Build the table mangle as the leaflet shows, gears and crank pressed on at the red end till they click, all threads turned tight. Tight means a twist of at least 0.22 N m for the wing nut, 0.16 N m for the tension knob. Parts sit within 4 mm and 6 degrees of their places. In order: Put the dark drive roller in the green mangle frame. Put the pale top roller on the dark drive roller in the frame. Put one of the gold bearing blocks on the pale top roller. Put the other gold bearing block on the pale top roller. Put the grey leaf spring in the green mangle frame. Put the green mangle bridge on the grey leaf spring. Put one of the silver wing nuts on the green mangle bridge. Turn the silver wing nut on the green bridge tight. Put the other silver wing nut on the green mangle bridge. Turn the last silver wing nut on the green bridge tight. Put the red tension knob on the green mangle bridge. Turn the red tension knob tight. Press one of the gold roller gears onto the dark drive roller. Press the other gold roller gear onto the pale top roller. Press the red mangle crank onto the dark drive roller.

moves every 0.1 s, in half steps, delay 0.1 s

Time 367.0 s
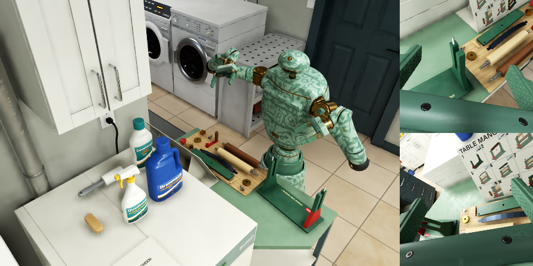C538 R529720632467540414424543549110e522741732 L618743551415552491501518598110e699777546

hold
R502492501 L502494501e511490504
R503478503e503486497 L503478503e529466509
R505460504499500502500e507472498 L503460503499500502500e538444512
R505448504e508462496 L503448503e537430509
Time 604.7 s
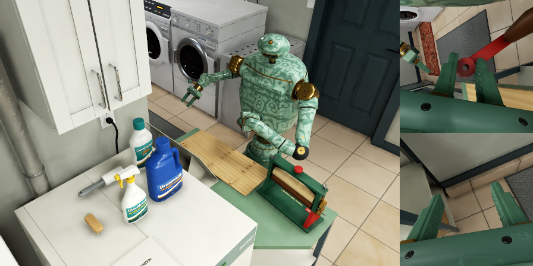C538 R477810722436565459446500584062e582766766 L564788642483558580505582442023e634778561

B500542499
B500545499
B500549500
B500553500
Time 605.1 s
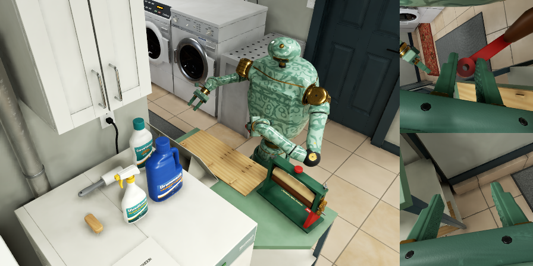C538 R488810712436565459446500584062e592766757 L575788632483558580505582442023e644778552

B500556500
B500559500
B500561500
B500563499
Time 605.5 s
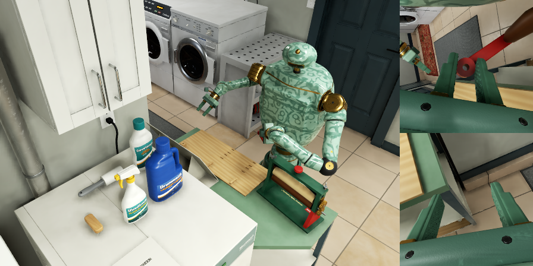C538 R506810693436565459446500584062e612766736 L593788613483558580505582442023e664778531

B500564499
B500566500
B500567500
B500567500
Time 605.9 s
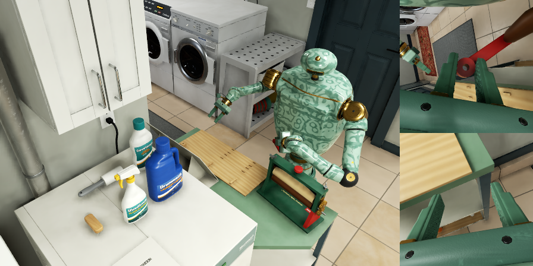C538 R525810674436565459446500584062e632766717 L613788594483558580505582442023e684778512

B500567500
B500567500
B500567499
B500566499
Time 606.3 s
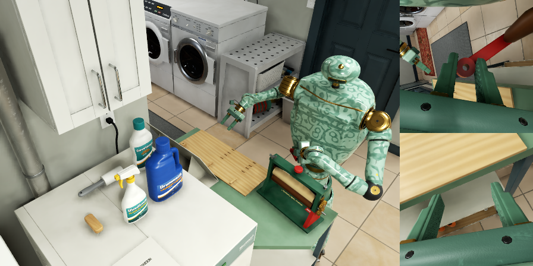C538 R545810655436565459446500584062e652766697 L632788574483558580505582442023e703778492

B500564500
B500562500
B500560500
B500557500
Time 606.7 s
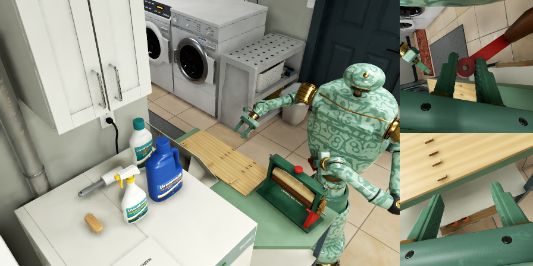C538 R564810636436565459446500584062e670766678 L651788556483558580505582442023e722778474

B500554500
B500551500
B500548500
B500544500
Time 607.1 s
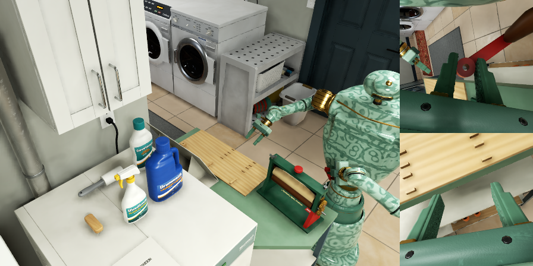C538 R578810622436565459446500584062e682766667 L665788542483558580505582442023e733778462

B500540499
B500536499
B500532500
B500527500
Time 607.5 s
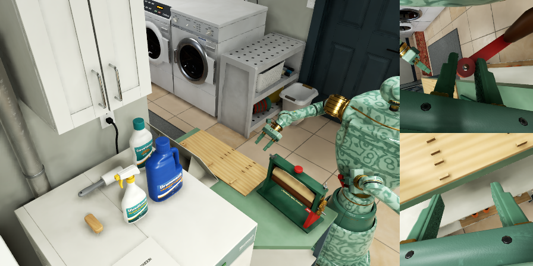C538 R590810610436565459446500584062e694766655 L677788530484557580505582442023e745778450

B500522500
B500517500
B500512500
B500507500
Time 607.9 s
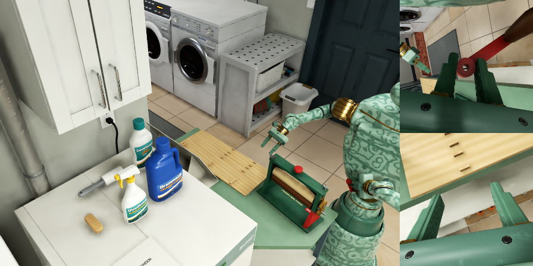C538 R597810603436565459446500584062e701766648 L684788523483557580505582442023e752778443

hold
hold
hold
hold
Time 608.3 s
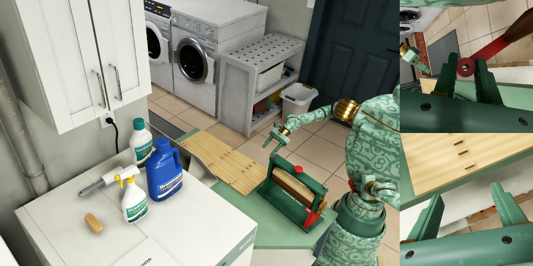C538 R598810602436565459446500584062e702766647 L685788522484558580505582442023e753778442

hold
L504500489502494492500
L506500475503488482500
L513500452507478471500
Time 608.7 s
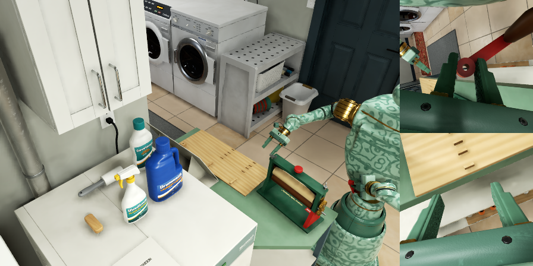C538 R598810602436565459446500584062e702766647 L685788521483557580507582443023e754778441

L517500432509468459500
L522500421512462449500
L522500415513460445500
L523502413513458443500
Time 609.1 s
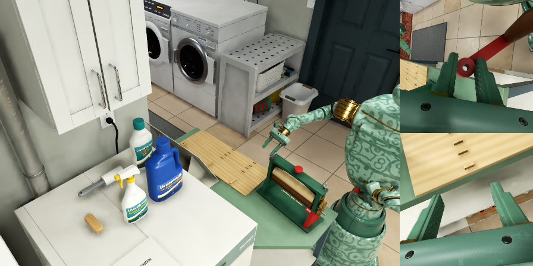C538 R598810602436565459446500584062e702766647 L688788508482557580541578453023e763775438

L521502412513458443500
L520500420515458444500
L518500430515458444500e536484492
L514498448514460442500e522490496
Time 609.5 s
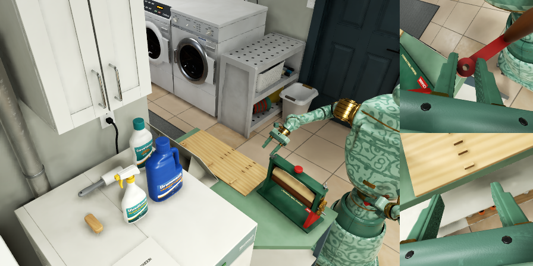C538 R598810602436565459446500584062e702766647 L693788488480556581583554483023e776769434

L509498465512462441500
L505496478512462441500
L504496487512460441500
L503494490512460441500
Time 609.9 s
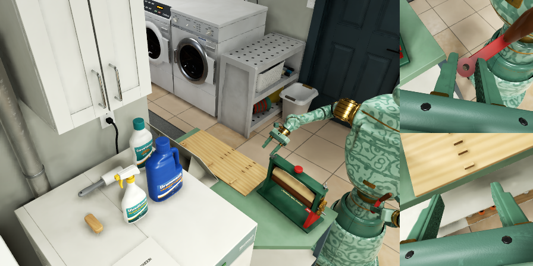C538 R598810602436565459446500584062e702766647 L695788481481556581598514513023e777768433

L504494493511462443500
L502494492513462443500
L503494490514462442500
L503494490515462440500
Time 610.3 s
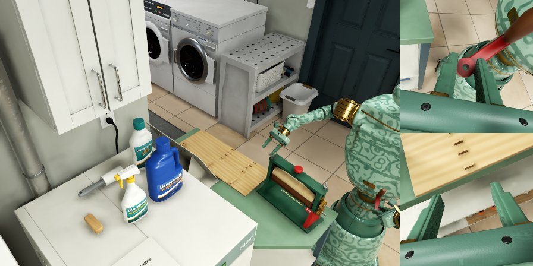C538 R598810602436565459446500584062e702766647 L696787480482557580590477537023e777768433

L503494490514462442500
L502494492514462442500
L502494492512462441500
L498496493512462441500
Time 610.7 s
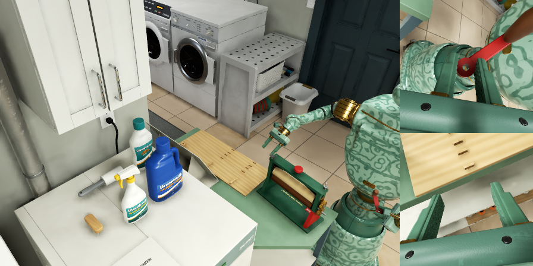C538 R598810602436565459446500584062e702766647 L696786477483555582553436555023e777767432

L492498493514462442500
L487500494514462442500e482512505
L483500495512462441500
L482500497512462441500
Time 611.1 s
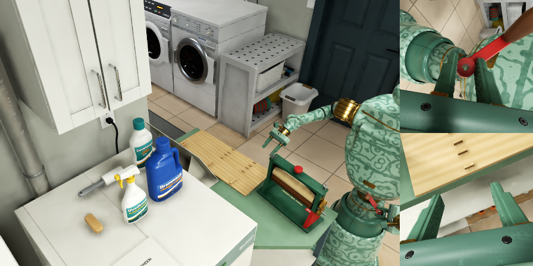C538 R598810602436565459446500584062e702766647 L694786476484555582505417556023e774769433

L480500496512462441500
L482502498512462441500
L480502496512462441500
L480500496514462442500
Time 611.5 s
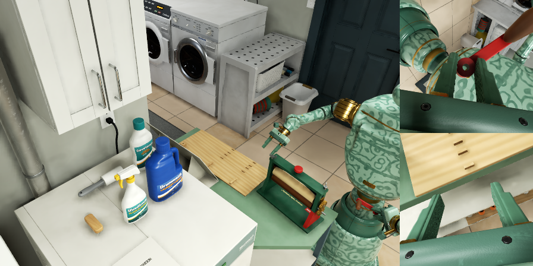C538 R598810602436565459446500584062e702766647 L690786475485554583456421543023e769770433

L480500496514464442500
L480500496514464442500
L480502498514464442500
L478502497514462442500
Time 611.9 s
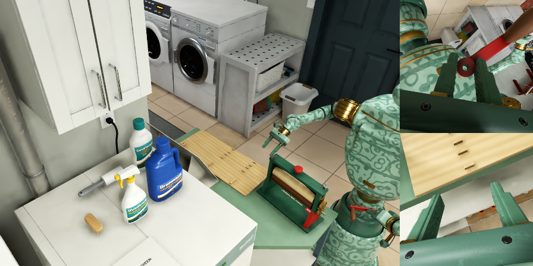C538 R598810602436565459446500584062e702766647 L686787474485552584418446519023e765771434

L474504496512464441500e472512510
L464510493513464439500
L452516492513466439500
L445520489513466439500
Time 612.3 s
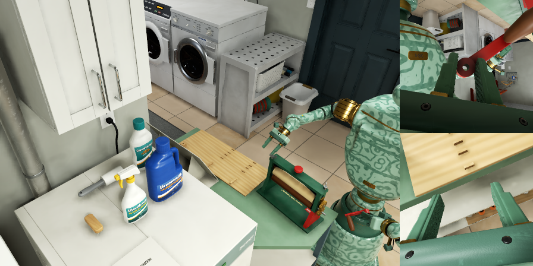C538 R598810602436565459446500584062e702766647 L681788473485550585402481494023e760773436

L441524488513466439500
L438524489513466439500
L437524489511468438500
L437524489511468438500
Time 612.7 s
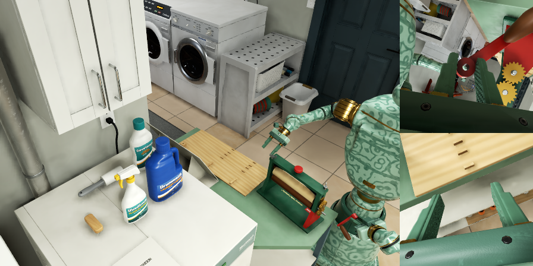C538 R598810602436565459446500584062e702766647 L669793471487548587408526471023e747772438

L438524491510470442500
L443520501509474450500
L448516511506480462500
L462510515503486478500
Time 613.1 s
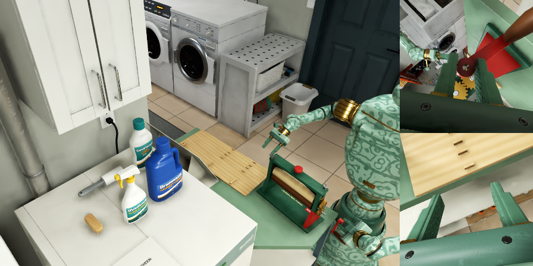C538 R598810602436565459446500584062e702766647 L655798470489545588437566458023e729767444

L474504515501494490500
L488500511
hold
hold
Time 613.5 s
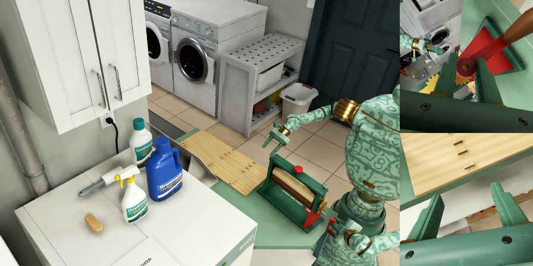C538 R598810602436565459446500584062e702766647 L650799472489545588445571456023e725767446

hold
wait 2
L501500498
L503500499500498500500
hold
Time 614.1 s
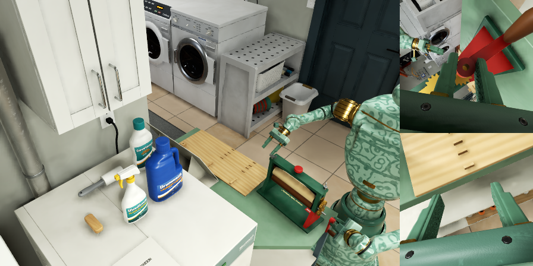C538 R598810602436565459446500584062e702766647 L650799472488546588445571456023e725767446

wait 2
L500498500
L497498503
L496498507
L493498508
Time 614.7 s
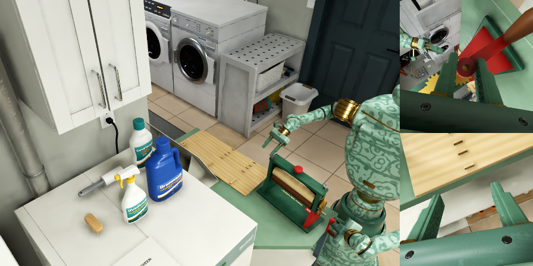C538 R598810602436565459446500584062e702766647 L650799473488546588445571456023e725767446

L493498508
L493498508
L495498511
L493498510497500501500
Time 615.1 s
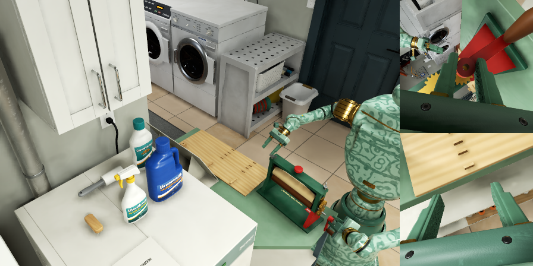C538 R598810602436565459446500584062e702766647 L648799475488546588445571456023e724767447

L493498508
L493498508
L493498510
L493498510
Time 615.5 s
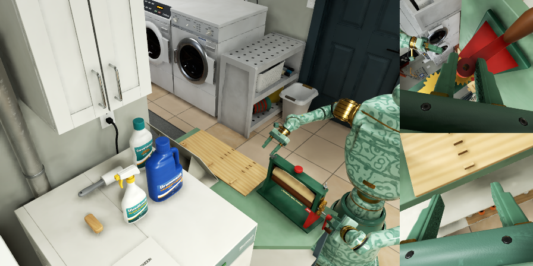C538 R598810602436565459446500584062e702766647 L647799476488547588444570455023e723767448

L493498508
L495498509
L495498509
L493498510
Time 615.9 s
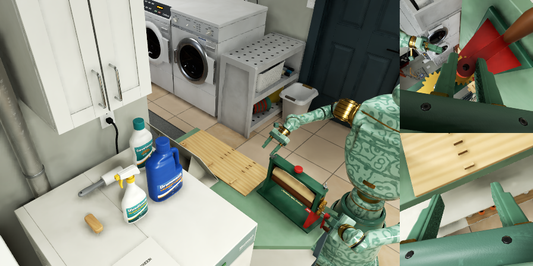C538 R598810602436565459446500584062e702766647 L645799478488547588444570455023e722767449

L493498510
L493498510
L493498510
L493498508
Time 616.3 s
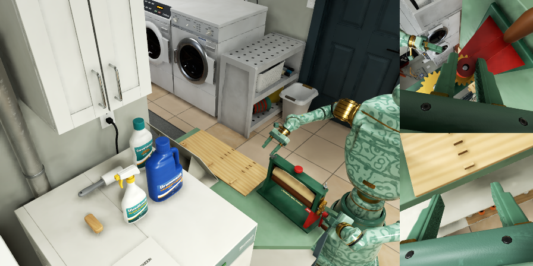C538 R598810602436565459446500584062e702766647 L644799480488547588444570455023e721767450

L496498505
L497498503
hold
hold
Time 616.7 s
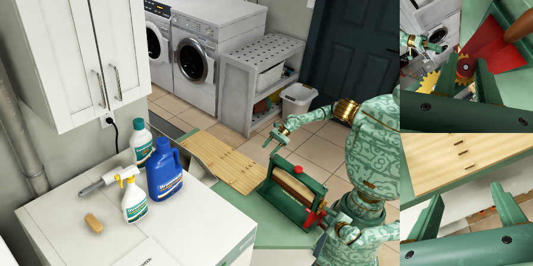C538 R598810602436565459446500584062e702766647 L643799481488547588444570455023e720767451

hold
L496498507
L492500512
L491500516
L490500518
L490500520
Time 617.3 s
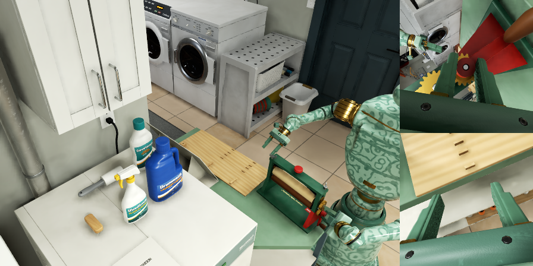C538 R598810602436565459446500584062e702766647 L643799481488547588444570455023e719766451

hold
L490500520
L489502522
L488502524
hold
hold
L488502524
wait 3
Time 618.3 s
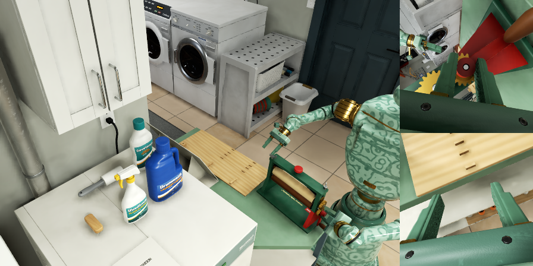C538 R598809602436565459446500584062e702766647 L643799482488547588445570455023e719766452

L493500515
L498498506
L502498501
L503496497
hold
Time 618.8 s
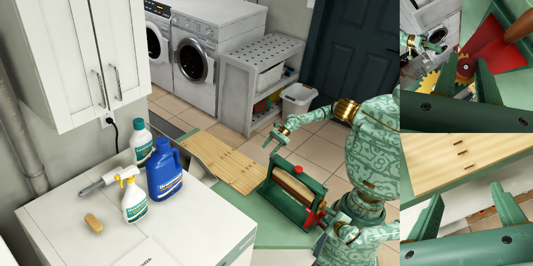C538 R598810602436565459446500584062e702766647 L643799482488547588444570455023e720767451

hold
L503496497
L504496493
hold
hold
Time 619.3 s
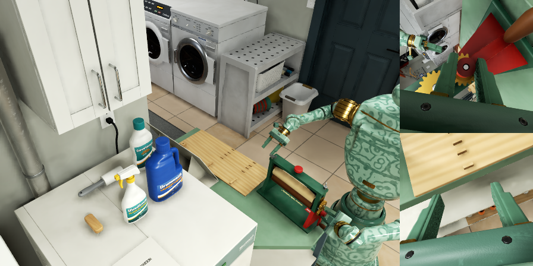C538 R598810602436565459446500584062e702766647 L643799481488547588444570455023e720767451

L504496495
hold
hold
L502498501
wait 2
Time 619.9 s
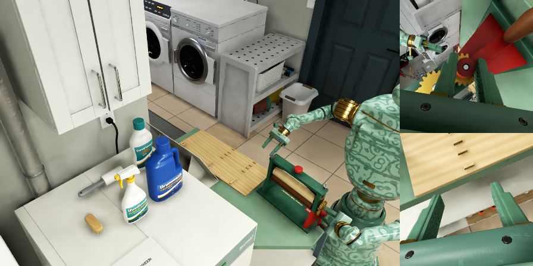C538 R598810602436565459446500584062e702766647 L643799481488547588444570455023e720767451

L503498499
L502498501
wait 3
L502498501500500500513
hold
hold
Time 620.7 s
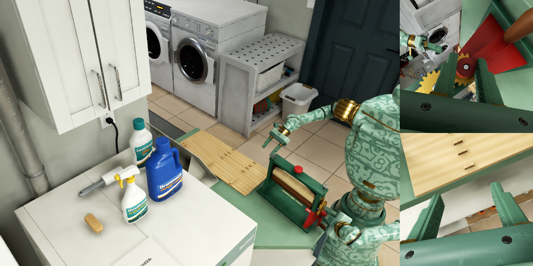C538 R598810602436565459446500584062e702766647 L643799481488547588444570455036e720767451

hold
L501500498
L506496487
L512490476
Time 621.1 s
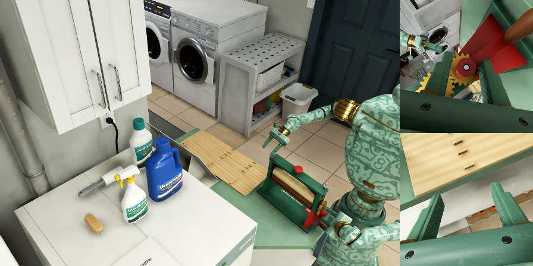C538 R598810602436565459446500584062e702766647 L643799480488547588444570455036e720766450

L517482465
L521472458
L527456454
L529442454
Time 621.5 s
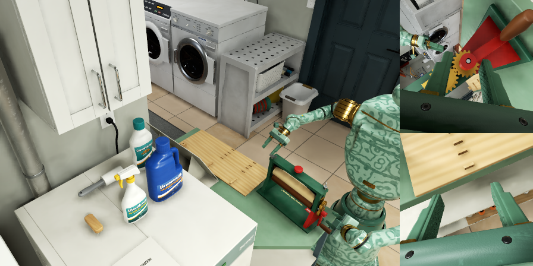C538 R598810602436565459446500584062e702766647 L648793472487547587444570455036e724764445

L526434462
L521438473
L514450483
L509466490
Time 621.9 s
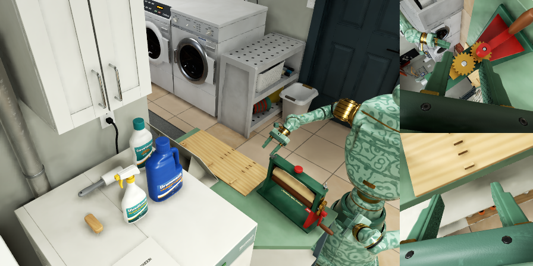C538 R598810602436565459446500584062e702766647 L652782466487547587444569454036e728760440

L506484495
L503494499
hold
hold
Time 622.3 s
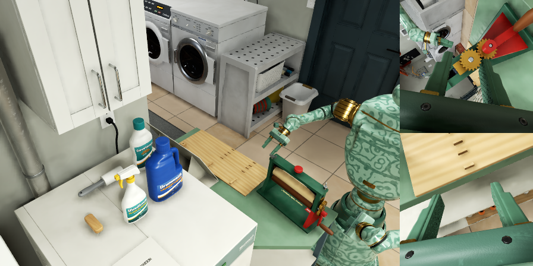C538 R598810602436565459446500584062e702766647 L653779465488547588444570455036e729759438

hold
hold
hold
hold
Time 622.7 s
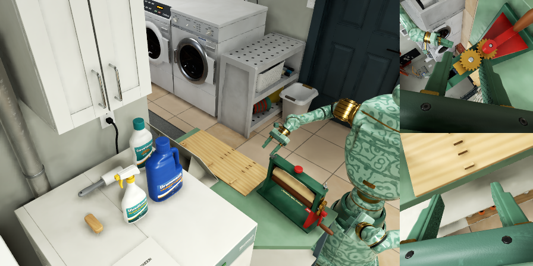C538 R598810602436565459446500584062e702766647 L653779465488547588444570455036e729759438

hold
hold
hold
hold
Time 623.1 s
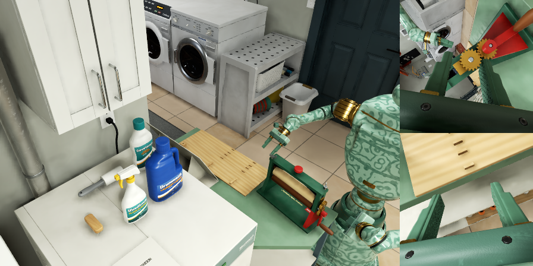C538 R598810602436565459446500584062e702766647 L653779465488547588444570455036e729759438

done
